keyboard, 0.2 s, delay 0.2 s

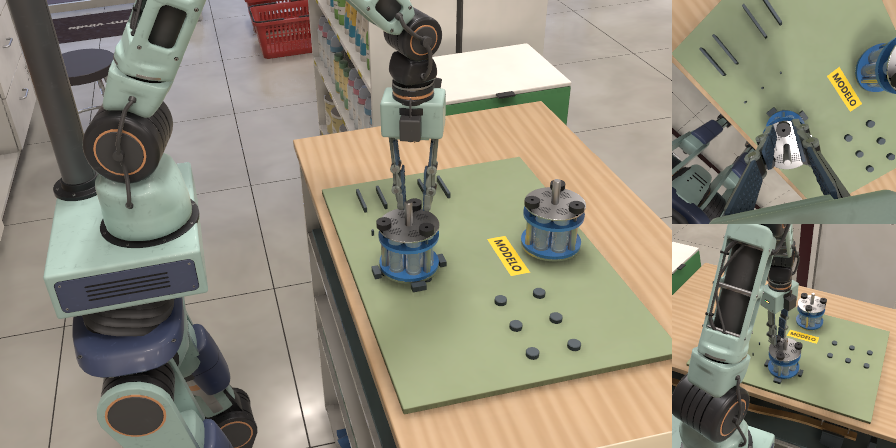R 84 698 1092, 0 100 0, 98 0 -19, 29. Base. Camera 832, -4 56 83, 100 7 0

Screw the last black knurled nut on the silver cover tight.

> q12 x14
